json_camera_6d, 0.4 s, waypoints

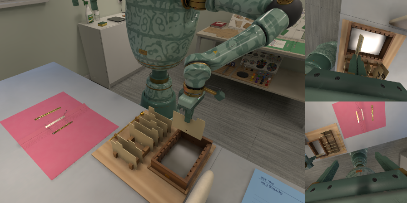R -247 -354 644, 0 79 62, -76 -40 51, 110. L 133 64 664, -1 79 62, -61 49 -63, 1. Base. Camera 1389, 0 -79 -62
{"right": {"position": [-0.247, -0.354, 0.644], "rotation": [-0.648, 0.470, -0.600, -0.762, -0.402, 0.508], "gripper": 0.110}, "left": {"position": [0.133, 0.064, 0.664], "rotation": [0.794, 0.378, -0.476, -0.608, 0.487, -0.628], "gripper": 0.001}, "base": [0.000, 0.000, 0.000]}

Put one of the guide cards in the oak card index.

{"right": {"position": [-0.248, -0.353, 0.644], "rotation": [-0.648, 0.469, -0.599, -0.761, -0.402, 0.509], "gripper": 0.110}, "left": {"position": [0.163, 0.080, 0.680], "rotation": [0.795, 0.369, -0.482, -0.607, 0.489, -0.626], "gripper": 0.000}, "base": [0.000, 0.000, -0.001]}
